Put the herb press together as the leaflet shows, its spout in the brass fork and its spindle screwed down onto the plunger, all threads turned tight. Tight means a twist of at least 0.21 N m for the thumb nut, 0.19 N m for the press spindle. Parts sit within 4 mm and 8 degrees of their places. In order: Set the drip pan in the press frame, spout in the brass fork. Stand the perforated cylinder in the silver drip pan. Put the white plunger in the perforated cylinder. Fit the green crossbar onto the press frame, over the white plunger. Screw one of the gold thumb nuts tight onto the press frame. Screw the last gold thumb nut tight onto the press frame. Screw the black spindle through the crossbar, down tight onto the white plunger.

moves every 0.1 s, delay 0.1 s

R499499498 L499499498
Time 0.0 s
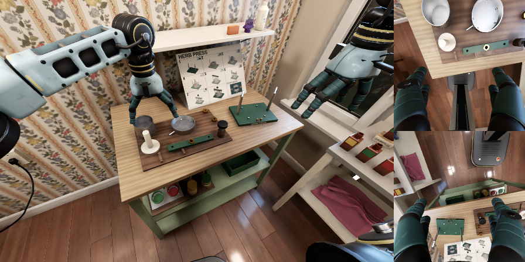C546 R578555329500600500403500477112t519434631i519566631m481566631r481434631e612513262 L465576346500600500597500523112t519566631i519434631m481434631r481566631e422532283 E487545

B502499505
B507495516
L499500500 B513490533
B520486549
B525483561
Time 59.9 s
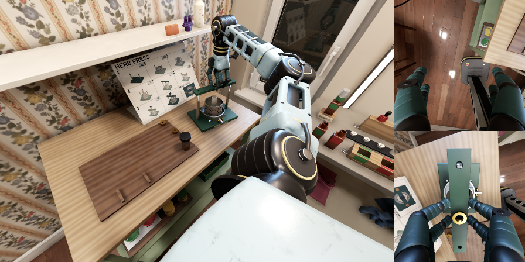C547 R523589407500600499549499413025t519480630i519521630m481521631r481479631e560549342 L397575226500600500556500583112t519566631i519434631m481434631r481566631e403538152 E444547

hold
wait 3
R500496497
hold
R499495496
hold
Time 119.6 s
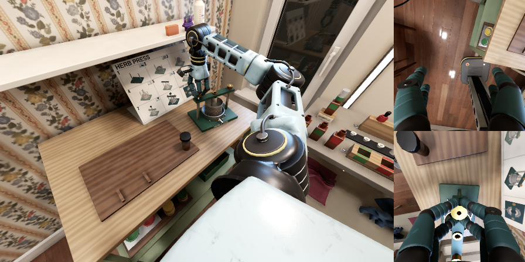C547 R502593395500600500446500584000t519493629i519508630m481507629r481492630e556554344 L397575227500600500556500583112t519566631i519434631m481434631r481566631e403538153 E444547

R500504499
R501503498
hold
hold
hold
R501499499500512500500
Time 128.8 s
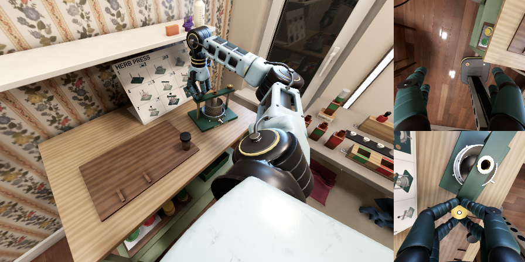C547 R502594395499600500571500429000t519492630i519508630m481508630r481493630e557555344 L397575227500600500556500583112t519566631i519434631m481434631r481566631e403538153 E444547

R501499499500582500500
R501499499500582500500
R501499499499582500500
R501499499499582500500
R501499498500582500500
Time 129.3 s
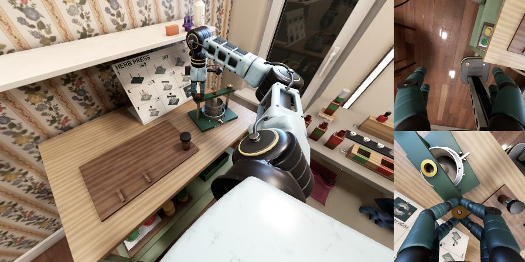C547 R502594395500600500471500404000t519492630i519509630m481508630r481493630e556556344 L397575227500600500556500583112t519566631i519434631m481434631r481566631e403538152 E444547

R501499498500581500500
R501499498500581500500
R501499498500581500500
R501499498500580500500t500505498i500491496m500492497r500507497
R501499498500571500500t500502499i500497499m500497499r500502499
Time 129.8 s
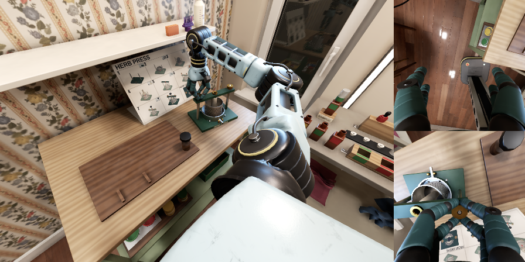C547 R502595395500600500402500480000t519492630i519509630m481508630r481493630e556556344 L397575227500600500556500583112t519566631i519434631m481434631r481566631e403538152 E444547

R501499498500558501500t500499500i500501500m500501500r500499500
R501499499500538501500t500497500i500503500m500503500r500497500
Rt500495500i500505500m500505500r500495500
Rt499492500i500507500m500507500r500492500
R500499499t499492500i500508500m500508500r500491501
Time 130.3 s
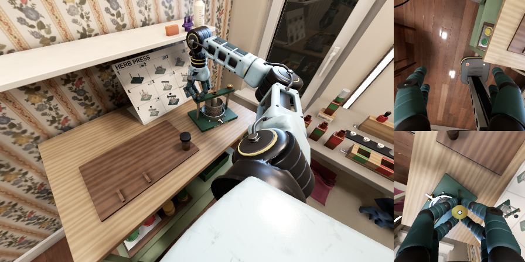C547 R502594395500600500409500541008t519488630i519512630m481512630r481490630e556556344 L397575227500600500556500583112t519566631i519434631m481434631r481566631e403538152 E444547

Rt499495501i500507501m500506501
Rt500499501i500502501m500502501r500497501
R501499498500496500500
R501499498500476500500i500498500m500499500
R501499498500453500500
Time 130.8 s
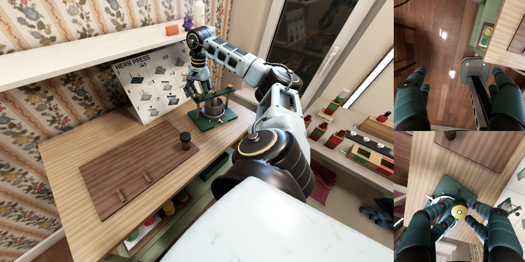C547 R502594395500600500409500542020t518483631i519519631m481518631r481483631e556556344 L397575227500600500556500583112t519566631i519434631m481434631r481566631e403538152 E444547

R500499499500434500500
R500499499501424500500
R500499499501420500500
R501499499501419500500
R501499498500419500500
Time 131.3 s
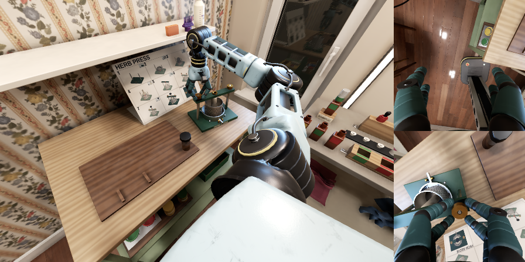C547 R502594395500600500410500456018t519483631i519517631m481517631r481483631e556556344 L397575227500600500556500583112t519566631i519434631m481434631r481566631e403538153 E444547

R501499499500419500500
R500499499500419500500
R500499499501418500500
R500499498501418500500
R500499498501418500500
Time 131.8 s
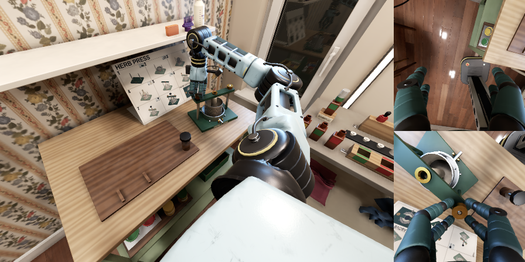C547 R502594396500600500485499401018t519483631i519517631m481517631r481483631e556556344 L397575227500600500556500583112t519566631i519434631m481434631r481566631e403538153 E444547

R501499498501419500500
R501499499500419500500
R501499499500419500500
R500499499500418500500
R500499499501418500500
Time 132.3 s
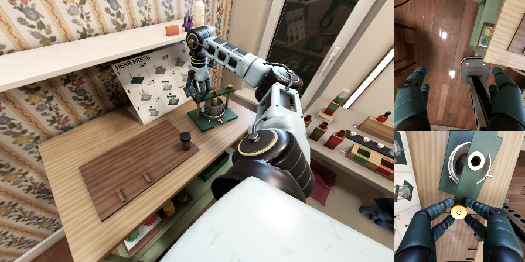C547 R502594395500600500586500449018t519483631i519517631m481517631r481483631e556556344 L397575227500600500556500583112t519566631i519434631m481434631r481566631e403538153 E444547

R500499499501418500500
R501499498500419500500
R501500498500419500500
R501500498500419500500
R500500499500418500500
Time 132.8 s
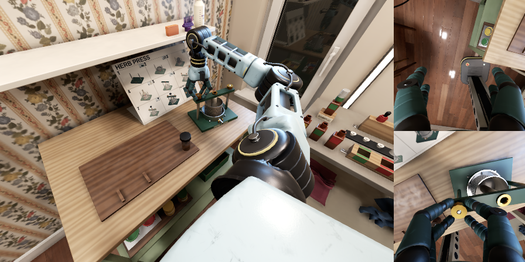C547 R502594395500600500591500542018t519483631i519517631m481517631r481483631e556556344 L397575227500600500556500583112t519566631i519434631m481434631r481566631e403538153 E444547

R500499499500418500500
R500499499500418500500t500505500i500495500m500496500r500505500
R501499499500419500500
R501499499500420500500t500505500i500495500m500496500
R501499499500430500500t500505500i500495500m500496500r500505500
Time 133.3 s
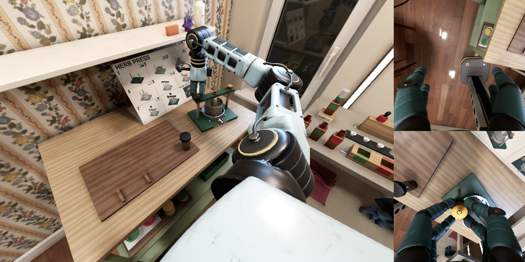C547 R502594395500600500506500600012t519486631i519515631m481515631r481485631e556556344 L397575227500600500556500583112t519566631i519434631m481434631r481566631e403538153 E444547

R501499499500443500500t500501500i500495500m500496500r500505500
R501499499500463500500i500495500m500496500
R501499499500479500500t500501500i500498500m500499500r500501500
Rt500505498i500493497m500494498r500506497
Rt500509496i500488494m500489495r500511494
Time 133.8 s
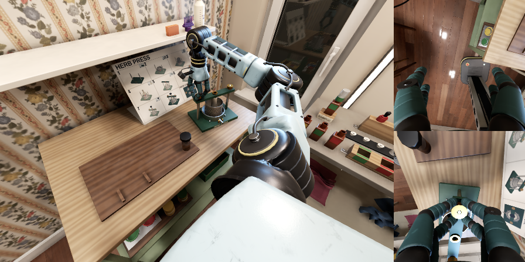C547 R502594396500600500438500579005t519490631i519511632m481512631r481489632e556556344 L397575227500600500556500583112t519566631i519434631m481434631r481566631e403538153 E444547

Rt500510495i500485492m500486493r500515493
Rm500488494
R501499498500504500500t499504499i500491496m500494497r500508497
R501498498500524500500t499504499e500498501
R501498498500548500500
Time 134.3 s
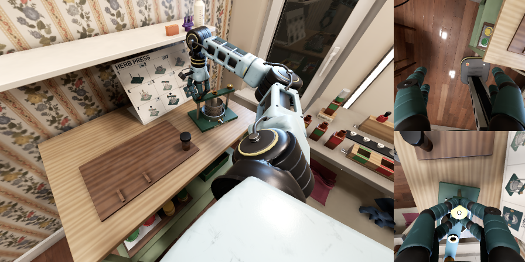C547 R502595395500600500438500579000t519493630i519509630m481508629r481491630e556556344 L397575227500600500556500583112t519566631i519434631m481434631r481566631e403538152 E444547

R501499499500567500500
R501499499500576500500
R501499499501580500500t499506497i500489495m500491496r500510495
R501499499501581500500t499507497i500488495m500490496r500511495
R501499499501581500500i500487494m500489495r500512494
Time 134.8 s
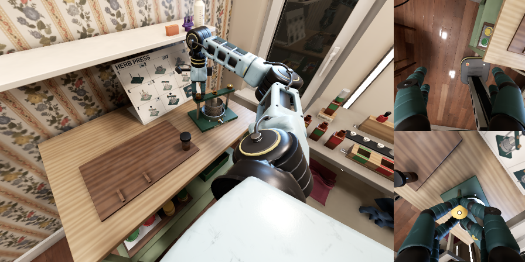C547 R502595395500600500510500599000t519493630i519509630m481508629r481492630e556555344 L397575227500600500556500583112t519566631i519434631m481434631r481566631e403538153 E444547

R501499499500581500500
R501499499500582500500
R501499499500582500500
R501499499500582500500
R501499499500582500500
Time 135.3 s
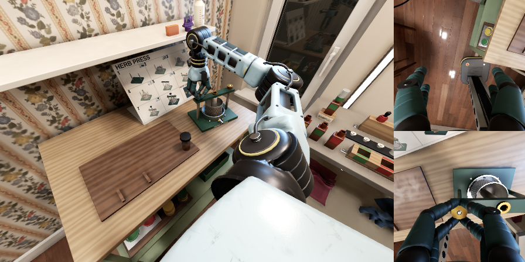C547 R502595395500600500592500538000t519493630i519508630m481508629r481492630e556555344 L397575227500600500556500583112t519566631i519434631m481434631r481566631e403538153 E444547

R501499499500582500500
R501499499500582500500
R501499499500581500500
R501499499500581500500
R501499499500581500500
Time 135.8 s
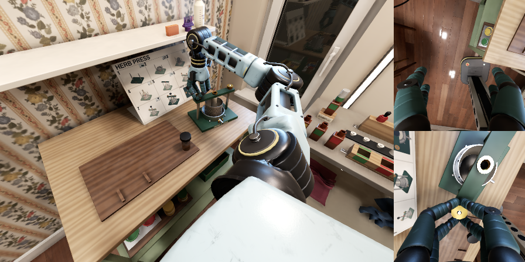C547 R502595395500600500577500436000t519493630i519508630m481508629r481492630e556556344 L397575227500600500556500583112t519566631i519434631m481434631r481566631e403538153 E444547

R501499499500582500500
R501499499500582500500
R501499499500582500500
R501499499500582500500
R501499499500582500500
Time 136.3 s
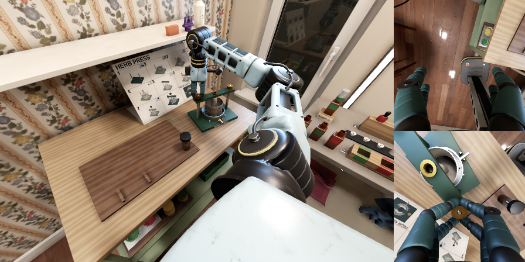C547 R502595395500600500481500402000t519493630i519508630m481508629r481492630e557556344 L397575227500600500556500583112t519566631i519434631m481434631r481566631e403538153 E444547

R501499499500581500500
R501499499500581500500
R501499499500581500500
R501499499500580501500i500488494m500490495r500511495e500498501
R501499499500571501500t500503498i500493496m500495497r500506497
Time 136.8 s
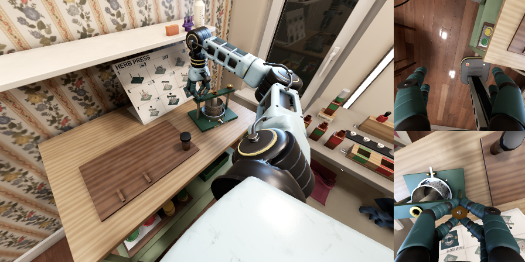C547 R502595395500600500405500470000t519493630i519508630m481508629r481492630e556556344 L397575227500600500556500583112t519566631i519434631m481434631r481566631e403538153 E444547

R501498499500558501500t500495500i500502499m500503500r500497500
R501499499500538500500t500490501i500508500m500508501r500491501
Rt499490502i500509501m500509502r500490502
Rt499491501i500509501m500508501r500491501
Rt500497501i500507501m500504501r500496501
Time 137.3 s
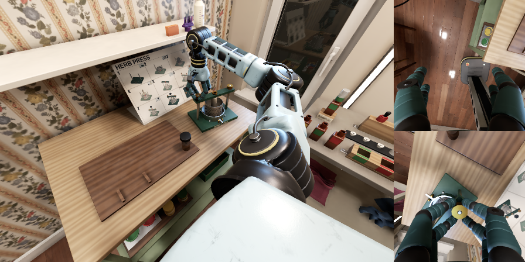C547 R502595395500600500409500541015t519484631i519515630m481515630r481485631e556556344 L397575227500600500556500583112t519566631i519434631m481434631r481566631e403538153 E444547

Ri500502500r500499500
Rt500501500i500499500
R500499498500496500500m500499500
R500499498500476500500
R500499498500453500500
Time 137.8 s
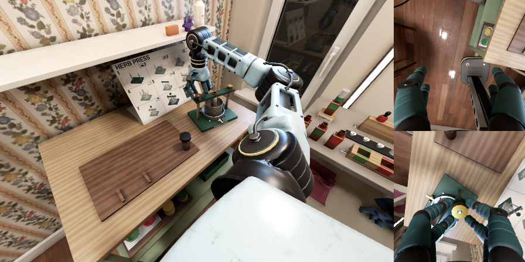C547 R502595395500600500409500542019t519482631i519518631m481518631r481482631e556556344 L397575227500600500556500583112t519566631i519434631m481434631r481566631e403538153 E444547

R501499499500434500500
R501499499500424500500
R501499499500420500500
R500499499500419500500
R500499499500419500500
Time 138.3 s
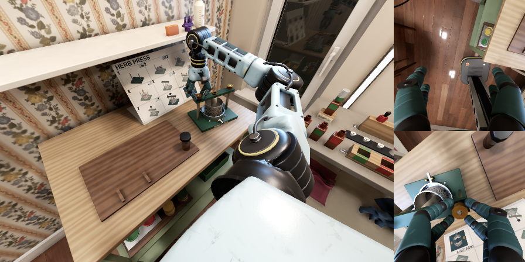C547 R502595395500600500406500466018t518483631i519517631m481517631r481482631e556556344 L397575227500600500556500583112t519566631i519434631m481434631r481566631e403538153 E444547

R500499498500419500500
R501499498500418500500
R501499498500418500500
R501499499500418500500
R500499499500418500500
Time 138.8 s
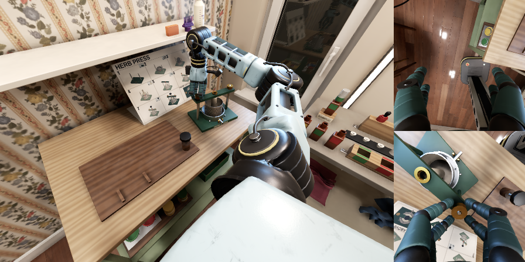C547 R502595395500600500496500400018t518483631i519517631m481517631r481482631e556556344 L397575227500600500556500583112t519566631i519434631m481434631r481566631e403538153 E444547

R500499499500418500500
R500499499501419500500
R501499499501419501500
R501499498500419501500
R501499498500418500500
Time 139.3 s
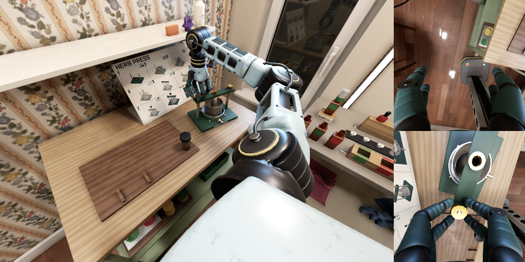C547 R502595395500600500586500449018t518483631i519517631m481517631r481482631e557555344 L397575227500600500556500583112t519566631i519434631m481434631r481566631e403538153 E444547

R501499499500418500500
R500499499500418500500
R500499499500418500500
R500499499500419500500
R501499499500419500500
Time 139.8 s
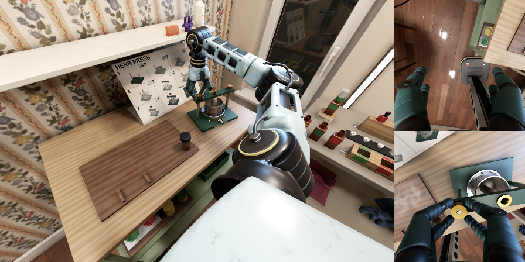C547 R502595395500600500590500543018t518483631i519517631m481517631r481482631e556556344 L397575227500600500556500583112t519566631i519434631m481434631r481566631e403538153 E444547

R501499499500419500500
R501499498500418500500t500505500i500496500m500495500r500505500
R500499498500418501500
R500499498500420501500t500505500i500496500r500505500
R500499499500430500500t500505500i500496500m500495500r500505500
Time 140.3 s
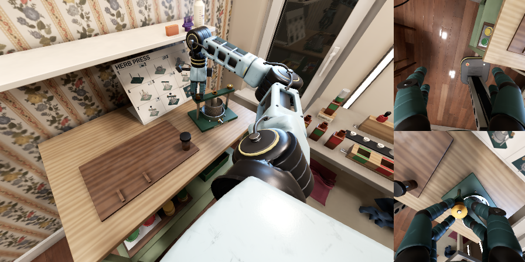C547 R502595395500600500495500600012t518487631i519514631m481513631r481486631e556555344 L397575227500600500556500583112t519566631i519434631m481434631r481566631e403538153 E444547

R501499499500443500500t500505500i500495500m500495500r500505500
R501500499500462500500t500501500m500495500r500505500
Rt500502499i500498499m500498499r500503499
Rt500504498i500493497m500494497r500507497
Rt500509496i500488494m500489494r500512494
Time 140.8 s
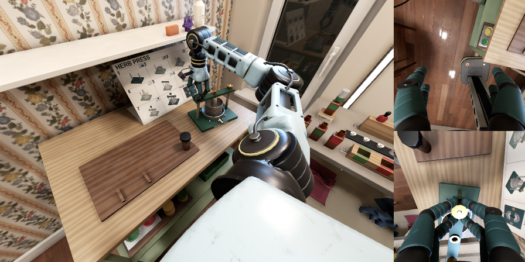C547 R502595395500600500439500579005t519490631i519512631m481509631r481490632e556555344 L397575227500600500556500583112t519566631i519434631m481434631r481566631e403538153 E444547

Rt500509496i500486494m500487494r500513494
Rt499509496
R500498499500504500500r500511494
R501498499500524500500
R501498499500547500500
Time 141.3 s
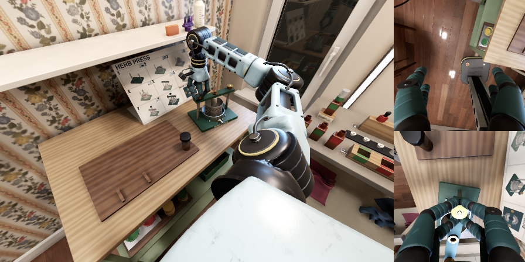C547 R502595395500600500437500578000t519493630i519509630m481508630r481493630e556555344 L397575227500600500556500583112t519566631i519434631m481434631r481566631e403538152 E444547

R501498499501567500500
R501498499501576500500
R501498499501580500500
R501498499500581500500
R501499499500582500500
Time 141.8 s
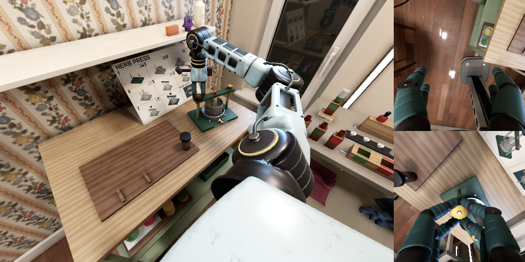C547 R502595395500600500520500598000t519492630i519509630m481507630r481493630e557556344 L397575227500600500556500583112t519566631i519434631m481434631r481566631e403538153 E444547

R501499499500582500500
R501499499500582500500
R501498499500582500500
R501498499500582500500e501497501
R501498499500582500500
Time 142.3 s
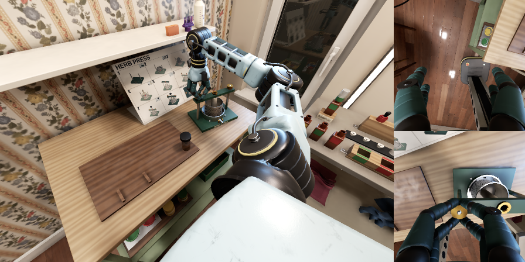C547 R502595395500600500592500538000t519492630i519508630m481507630r481493630e557556344 L397575227500600500556500583112t519566631i519434631m481434631r481566631e403538153 E444547

R501498499500581500500
R501499499500581500500
R501499499500582500500
R501499499500582500500
R501499499500582500500
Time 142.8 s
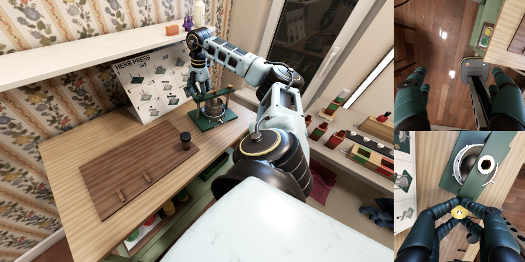C547 R502595395500600500578500437000t519492630i519508630m481508630r481493630e557555344 L397575227500600500556500583112t519566631i519434631m481434631r481566631e403538153 E444547

R501498499500582500500
R501498499500582500500
R501498499500582500500
R502499499500581500500
R502499498500581500500
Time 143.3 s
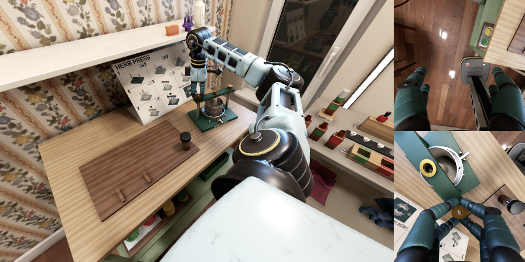C547 R502595395500600500470500404000t519492630i519508630m481508630r481493629e557555344 L397575227500600500556500583112t519566631i519434631m481434631r481566631e403538152 E444547

R501499498500582500500
R501499498500582500500
R501499498500582500500
R501498498500580500500r500511495
R501498498500570500500t499504498i500493496m500493496r500506497
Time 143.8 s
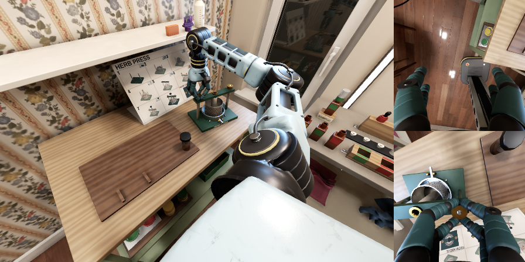C547 R502595395500600500405500470000t519493630i519508630m481508630r481493629e557555344 L397575227500600500556500583112t519566631i519434631m481434631r481566631e403538152 E444547

R501498498500557500500t499496500i500502499m500502499r500497500
R501498498500538501500t499491501i500508501m500508501r500490501
Rt499491501i500508501m500509501r500489501
Rt500492501i500508502m500509502r500489502
Rt500497500i500506501m500506501r500494501
